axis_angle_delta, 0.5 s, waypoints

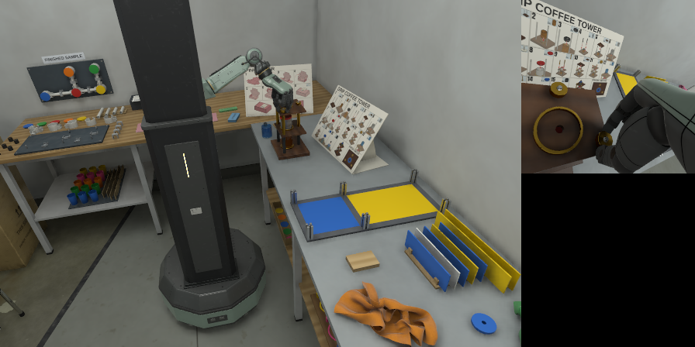R 87 -456 257, 0 0 -100, -63 -78 0, 9, tips 17 37 148, 22 75 150, 8 54 76, -14 52 67. Base. Camera -1389 -131 885, 83 -11 -54, -18 -98 -7

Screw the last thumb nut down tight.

position: 0.0 0.0 0.1; rotation: 0.69 0.09 -0.72 0.1; gripper: 1.1; thumb: 0.0 -0.2 0.0; index: 0.0 0.1 0.0; middle: 0.0 -0.1 0.1; ring: 0.0 0.0 0.0
base: 0.1 0.0 0.0
